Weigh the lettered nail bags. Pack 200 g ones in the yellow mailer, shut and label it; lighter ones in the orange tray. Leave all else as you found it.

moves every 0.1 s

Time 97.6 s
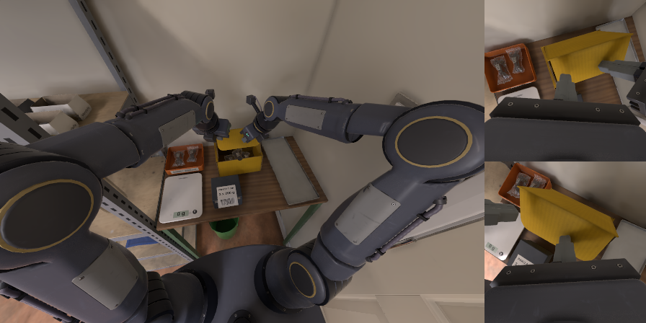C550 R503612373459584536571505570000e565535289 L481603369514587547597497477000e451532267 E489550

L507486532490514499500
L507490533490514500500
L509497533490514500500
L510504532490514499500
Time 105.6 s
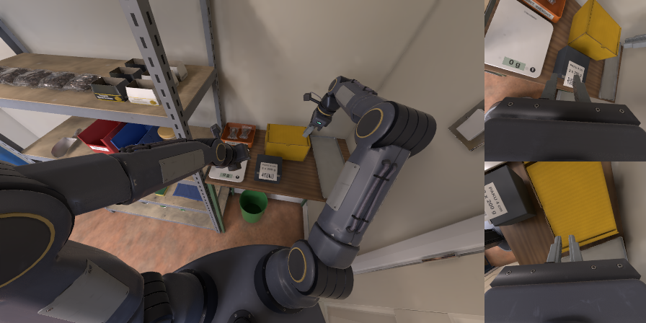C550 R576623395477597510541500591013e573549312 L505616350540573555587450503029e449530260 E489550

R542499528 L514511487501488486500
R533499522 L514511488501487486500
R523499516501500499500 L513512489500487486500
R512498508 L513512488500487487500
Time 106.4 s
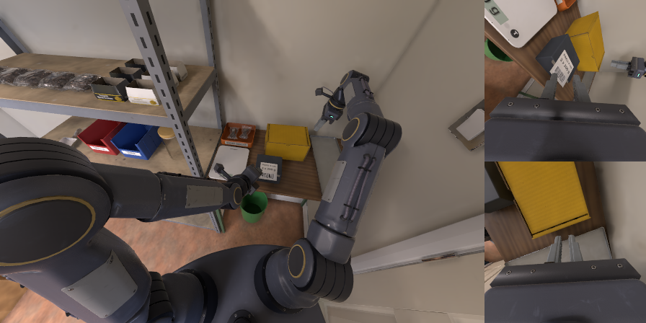C550 R589623404478597510540500592013e577564324 L516627341542555572554421529029e454532267 E489550

L512513491501487487500
L512512491500487487500
L513513490500487486500
L512514492501488486500
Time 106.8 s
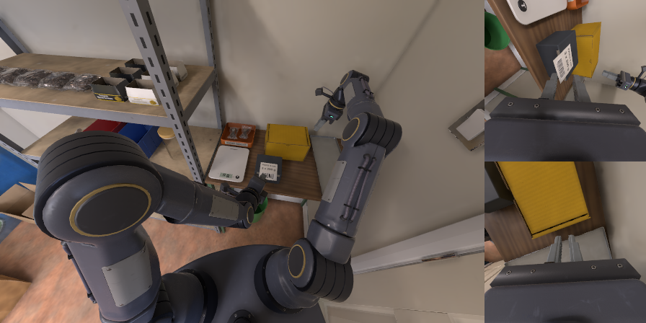C550 R589623404478597510540500592013e577563324 L522633338538547580530412537029e464536274 E489550

L512514495501488487500
L510511503501491491500
L507508509501495495500
L503504508
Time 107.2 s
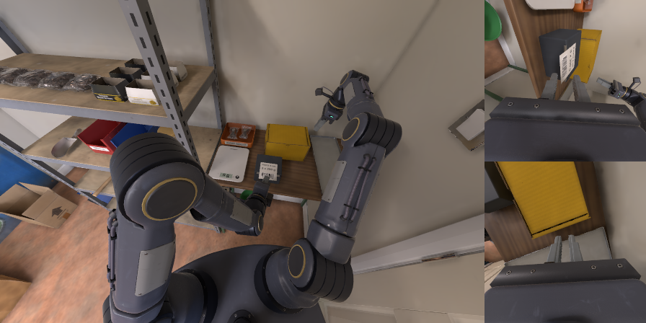C550 R589623404478597510540500592013e577563324 L526638340534542584516409539029e474541279 E489550

hold
L499499499500500500500
hold
L500500500
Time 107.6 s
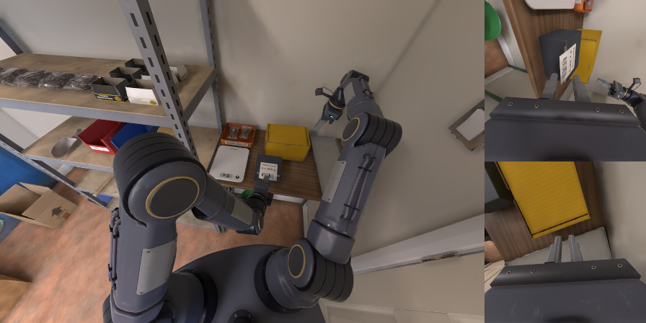C550 R589623404478597510540500592013e577563324 L526638340534542584516409539029e475542280 E489550

L502502505
L503505510
L504506511
L504506511
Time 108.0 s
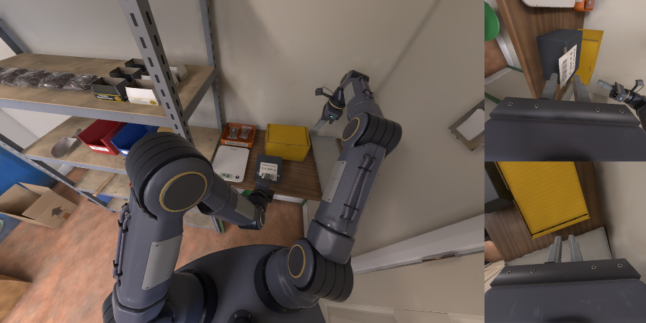C550 R589623404478597510540500592013e577563324 L528640345534542584516409539029e476544283 E489550

L503505509499500500500
L503503507
L501501503
L500500500
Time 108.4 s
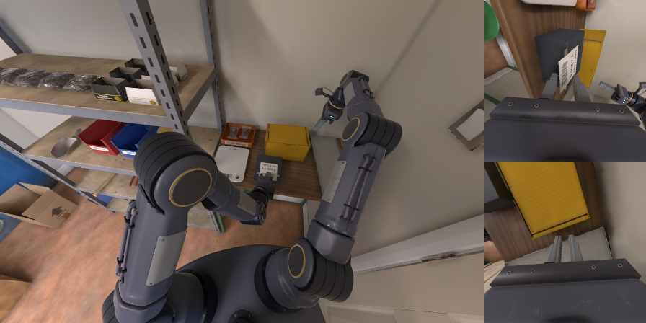C550 R589623404478597510540500592013e577563324 L529642348534543584516410540029e477546285 E489550

hold
L499499499501500500471
hold
L499499499500500500500
hold
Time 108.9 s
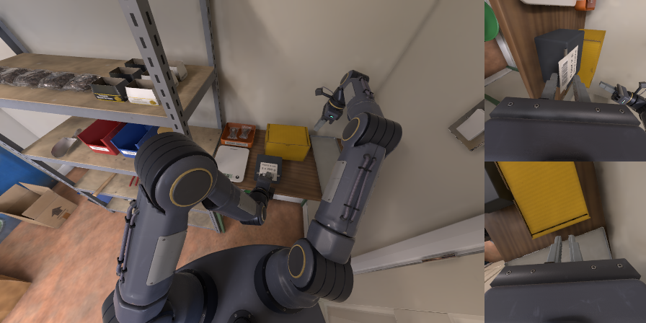C550 R589623404478597510540500592013e577563324 L529642348534543584516410540023e477546285 E489550

hold
hold
hold
hold
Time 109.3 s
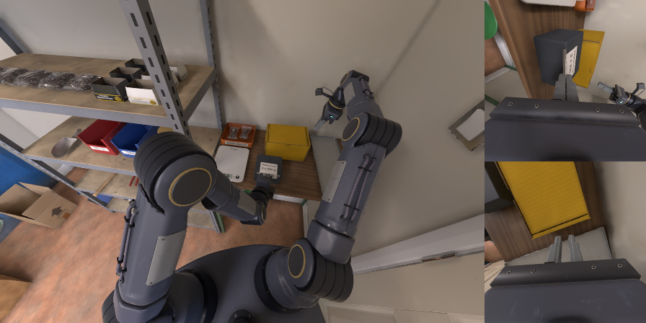C550 R589623404478597510540500592013e577563324 L529641348534542584514409540001e477546285 E489550

hold
hold
L500494498
L500486498
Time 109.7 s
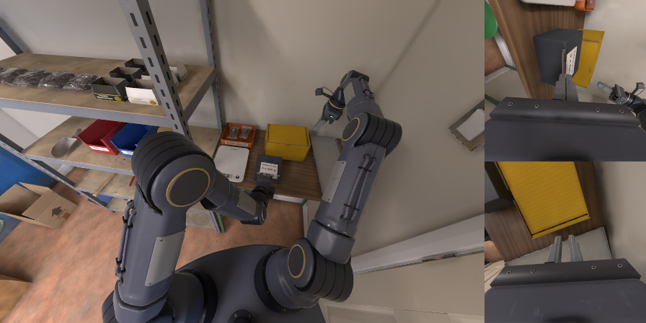C550 R589623404478597510540500592013e577563324 L529640348534542584515409540000e477545285 E489550

L500475499
L500468501
L500459503500499501500
L502451507
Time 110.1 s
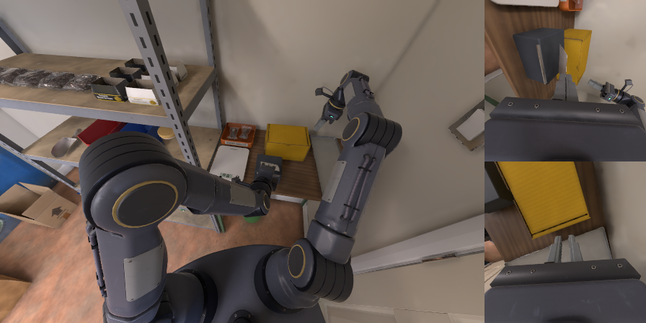C550 R589623404478597510540500592013e577563324 L529625349533543584516410540000e470538276 E489550

L507452515500499500500
L512458524500498500500
L519473535500498501500
L524486542501498501500
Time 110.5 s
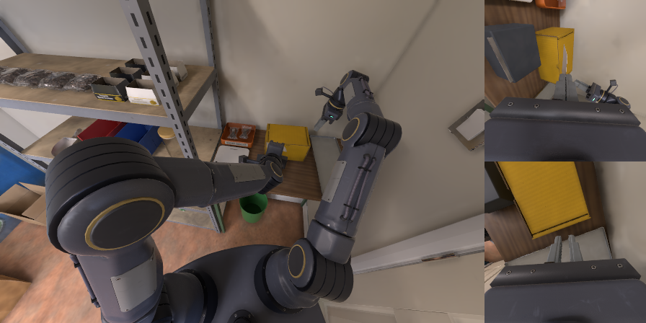C550 R589623404478597510540500592013e577563324 L536610361531543585516410540000e469536271 E489550

L525496546
L525499547501499500500
L525500547500498500500
L525500546
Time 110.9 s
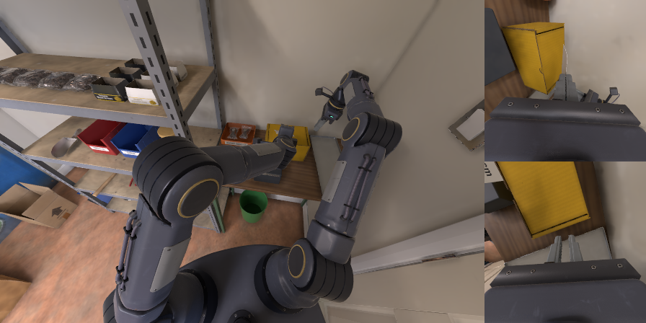C550 R589623404478597510540500592013e577563324 L547609382528543586515410541000e480545281 E489550

L526500547501499500500
L524502545501499500500
L521509539500498500500
L516517530
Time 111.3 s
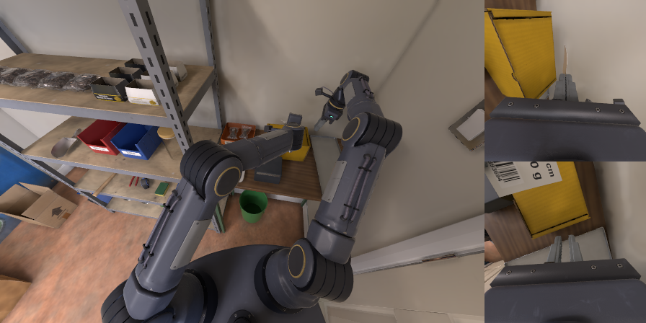C550 R589623404478597510540500592013e577563324 L557612399526543586514410541000e487560296 E489550

L508526513
R499499498 L501531498
L498529491
L497526491e514505493
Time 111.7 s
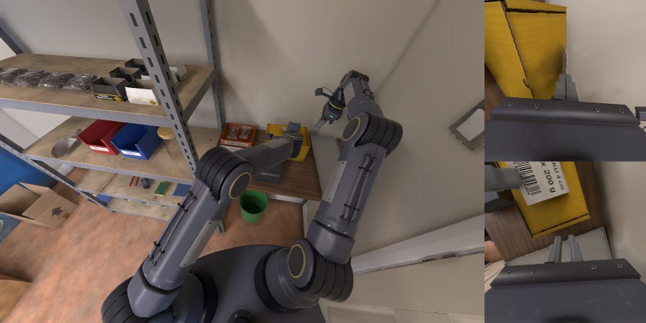C550 R589623404478597510540500592013e577563324 L559624400526543586514410541000e492566298 E489550

L497521492
L498515494
L498508496
hold
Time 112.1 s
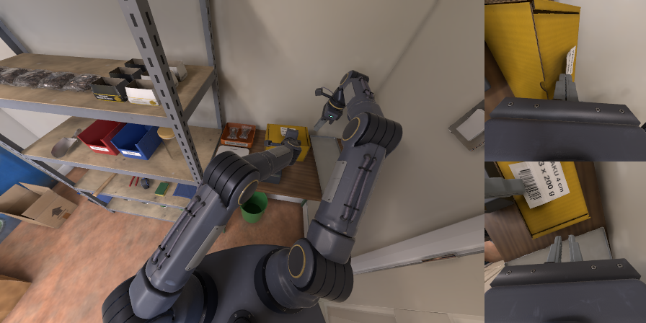C550 R589623404478597510540500592013e577563324 L558630398526543586514410541000e495568296 E489550

hold
hold
hold
hold
hold
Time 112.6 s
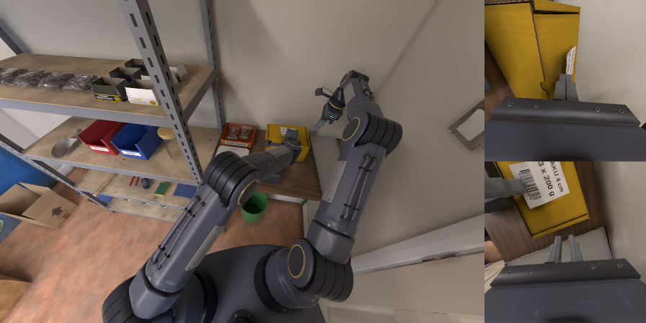C550 R589623404478597510540500592013e577563324 L558630398526543586514410541000e495568296 E489550

R490499501500498498500 L497497499500499499500
R478500505499495495500 L495495500501498499500
R465501508499491492500 L495496500
R457501510498489491500 L498498499500500499500
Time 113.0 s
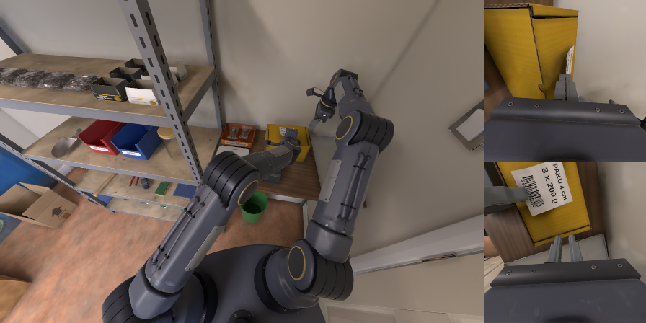C550 R581624406484598507533499594013e572563326 L557629399525542587513409540000e495567296 E489550

R453501512498488490500
R454503512498489489500 L499499499
R462507510499491491500
R472512506499493494500
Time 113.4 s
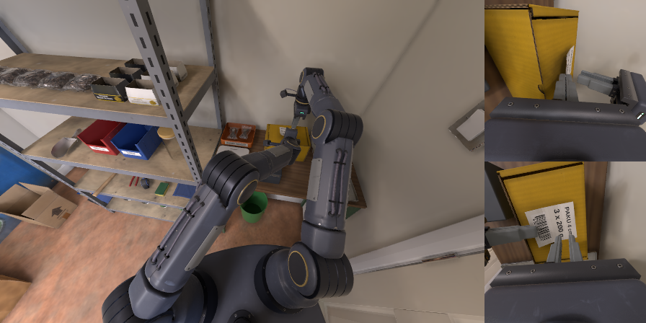C550 R563626412497600503518498598013e559565331 L557629399526542587512409541000e495567296 E489550

R486516502500496497500
R494518500
R499514499
R499510499
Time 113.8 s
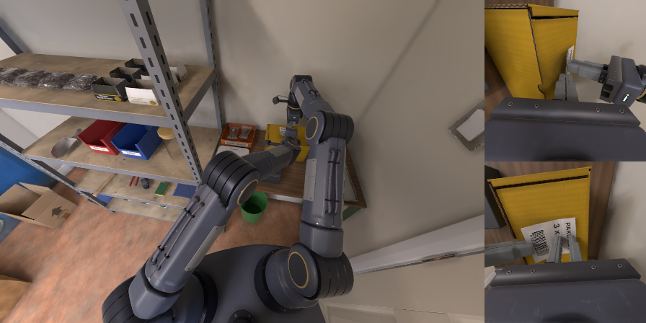C550 R559633413500600503514498599013e557567333 L557629399526542587512409541000e495567296 E489550

R499507499
R499506499
hold
hold
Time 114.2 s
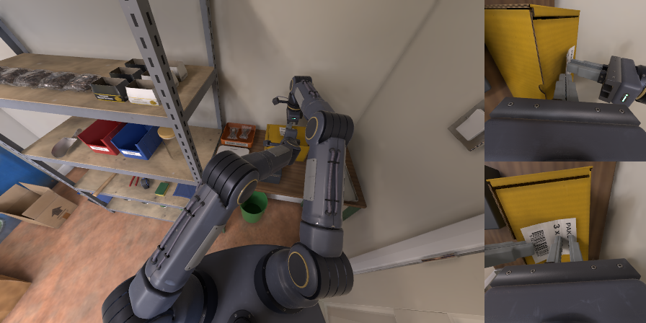C550 R559633413500600502514498599013e557567333 L557629399526543587512410541000e495567296 E489550

L499497499501500500514
hold
hold
hold
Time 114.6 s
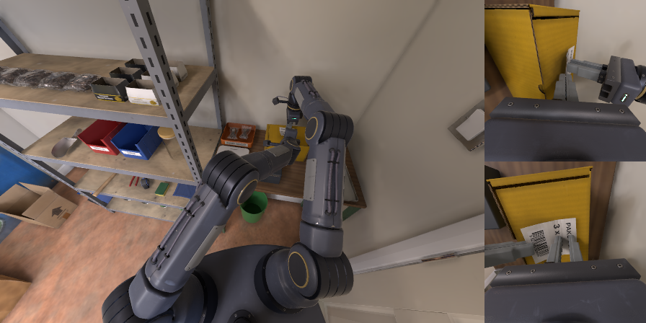C550 R559633413500600502514498599013e557567333 L557629399526543587512410541000e495567296 E489550

hold
hold
L498499493
L497499486
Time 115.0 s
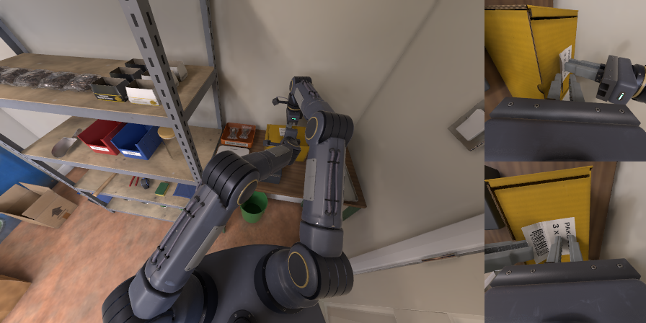C550 R559633413500600502514498599013e557567333 L557628398526542587512409540014e496567295 E489550

L492494480
L485486478
L477477480499500501540
L468472482497499501540
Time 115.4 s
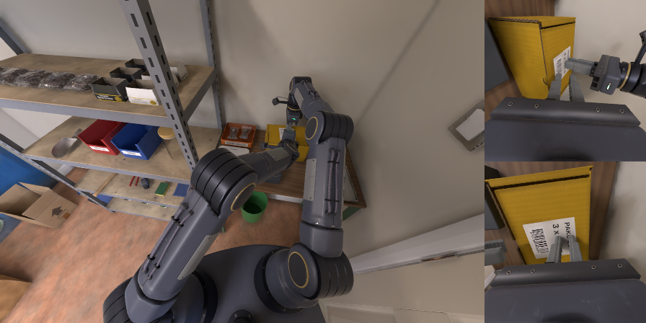C550 R559633413500600503514497599013e557567333 L551623390526542587512409541014e492557289 E489550

L461473485494499502540
L455478489490500503540
L453484493487500504540
L452486495486500504540
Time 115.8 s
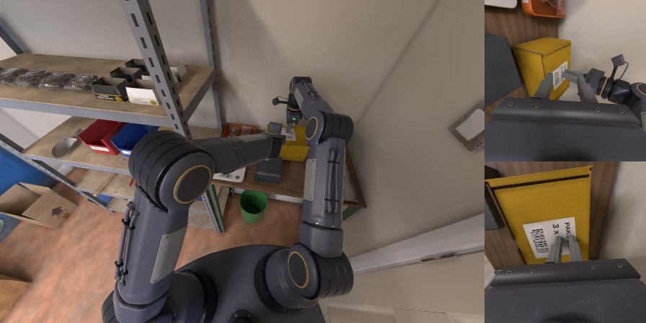C550 R559633413500600503514497599013e557567333 L534613385523554581515416552053e473545287 E489550

L457488495486500504538
L469491495489500503500
L482494497494500502500
L492497499
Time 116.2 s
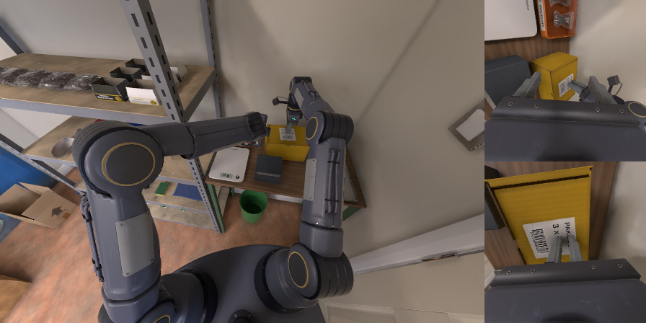C550 R560633413500600503514497599013e557567333 L520609384521567572519426564091e456543290 E489550

L498499499499500500500
hold
hold
hold
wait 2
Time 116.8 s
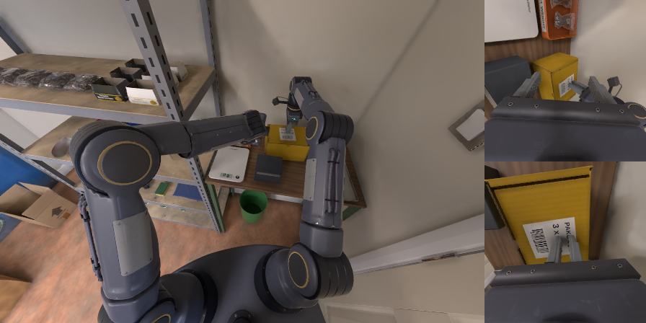C550 R559633413500600503514497599013e557567333 L520609384521567571519426565091e456543290 E489550

L499500500
L499500501
hold
hold
hold
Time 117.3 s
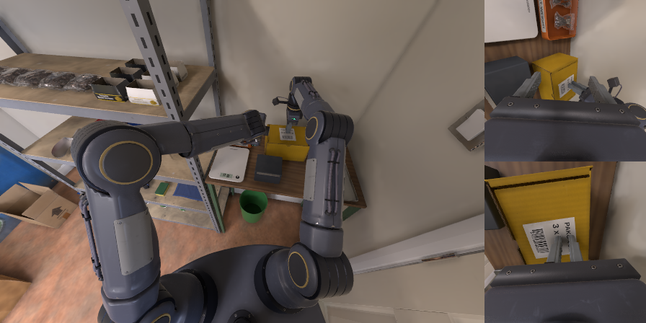C550 R559633413500600503514497599013e557567333 L520610384521567571519426565091e456543290 E489550

R499497498
R497492498500499500500
R485492499500496500500
R473495501500494500500
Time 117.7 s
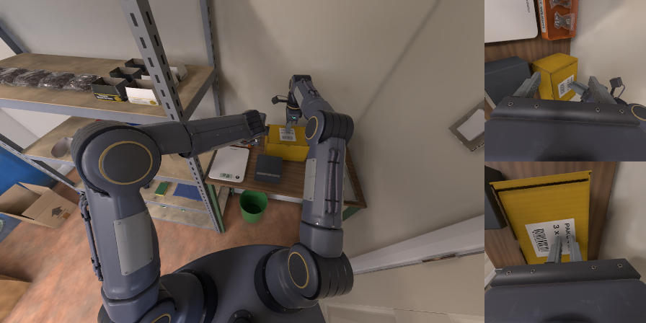C550 R557632413500600502512498599013e556567333 L520610384521567571519426565091e455543290 E489550

R478504501
R492510500
R500507498
hold
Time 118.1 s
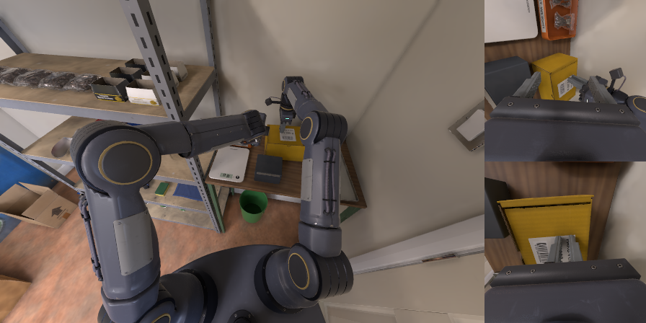C550 R552633413500600503508497600013e554567334 L520609384521567571519426565091e456543290 E489550

R501497498
R500492495
R499492480
R496496462
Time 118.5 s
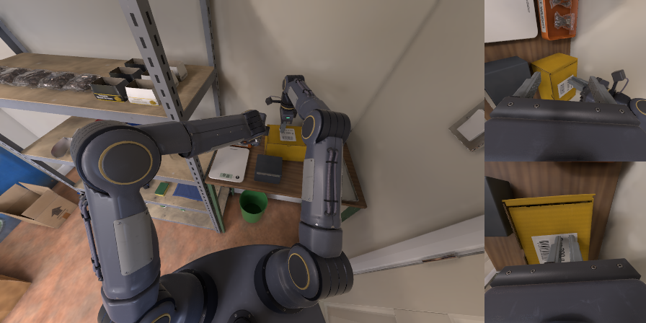C550 R552632410500600502508498600013e554563330 L520610384521568571519426565091e456543290 E489550

R497502465
R497509483 L499499498
R499510497e496502502
hold
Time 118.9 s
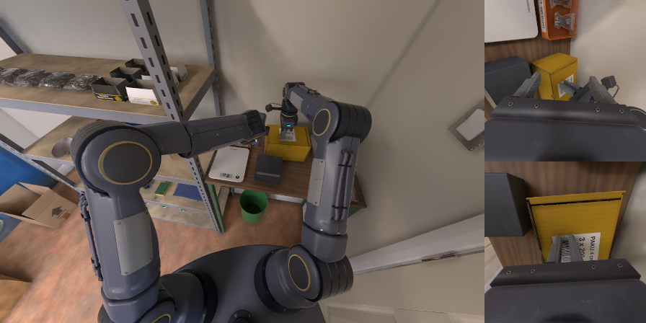C550 R551634402500600502508498600013e556556324 L520610384521567571519426565091e455543290 E489550

R500498499
R500492499
R509491499
R520494497
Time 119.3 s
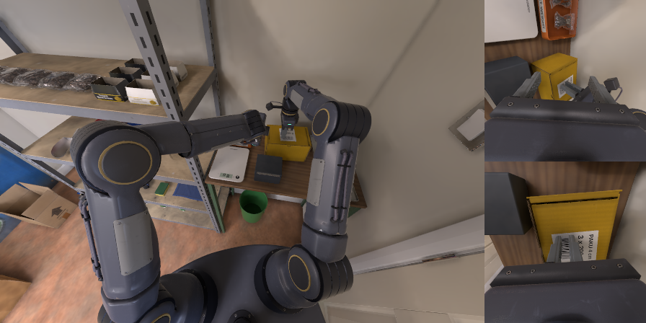C550 R552632402500600502508498600013e556555324 L520609384521567571519426565091e456543290 E489550

R520502497
R510509498
R501509499
hold
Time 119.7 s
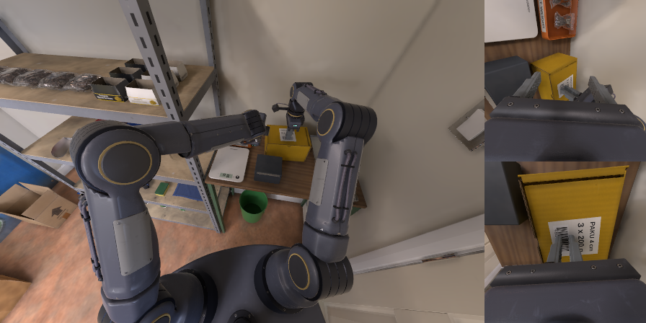C550 R558634401500600502508498600013e558556324 L520609384521567571519426565091e455543290 E489550

R499498499
R499493499
R508491498
R520493496
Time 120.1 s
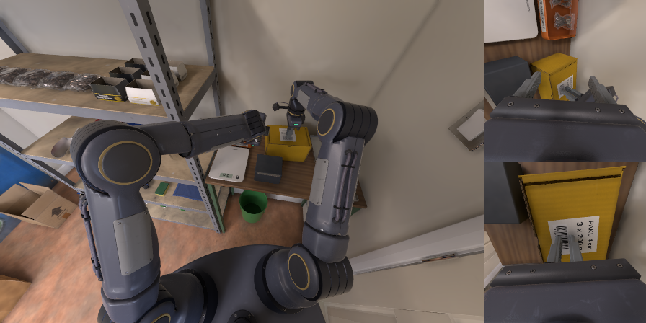C550 R559632401500600502508498600013e559555323 L520610384521567571519426565091e456543290 E489550

R520501496
R510509498
R501509499
hold
